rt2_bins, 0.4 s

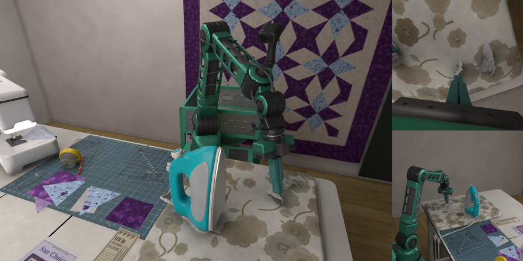R 751 257 66, 23 19 -95, -66 75 -1, 2. Camera 1387 133 575, -87 -19 -45, -21 98 -1

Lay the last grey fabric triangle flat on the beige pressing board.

0 117 133 114 144 109 84 245
